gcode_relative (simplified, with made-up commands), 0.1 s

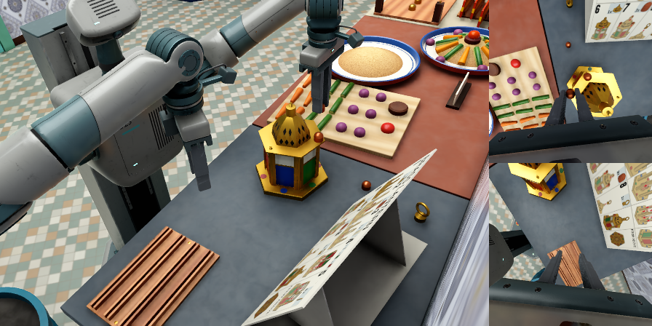R 454 -98 240, 0 0 -100, 88 -47 0, 42. L 476 292 196, 1 0 -100, 8 -100 0, 22. Base. Camera 939 -449 794, -53 52 -67, 75 66 -8

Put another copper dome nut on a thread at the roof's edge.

T2 G91 G1 X-18.9 Y-7.6 Z4.4 A0.0 B0.0 C0.0 S0.1
